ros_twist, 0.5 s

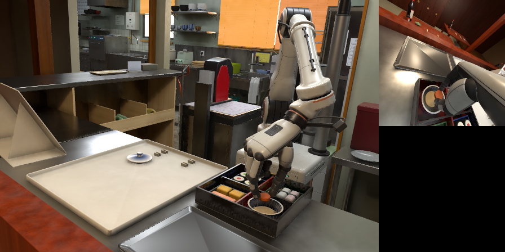R 568 210 1012, 1 0 -100, 87 -50 1, 13, tips 22 42 176, 22 91 178, 10 62 94, -14 59 84, -30 58 76. Base. Camera 1295 524 1407, -75 -60 -28, -64 77 5

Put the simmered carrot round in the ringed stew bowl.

twist: {linear: {x: 0.001, y: 0.008, z: 0.000}, angular: {x: 0.00, y: 0.00, z: -0.01}}
gripper: {position: 0.000}
thumb: {thumb_x: 0.000, thumb_y: 0.000, thumb_z: 0.000}
index: {index_x: 0.000, index_y: 0.000, index_z: 0.000}
middle: {middle_x: 0.000, middle_y: 0.000, middle_z: 0.000}
ring: {ring_x: 0.000, ring_y: 0.000, ring_z: 0.000}
little: {little_x: 0.000, little_y: 0.000, little_z: 0.000}
cmd_vel: {linear: {x: 0.000, y: 0.000}, angular: {z: 0.000}}
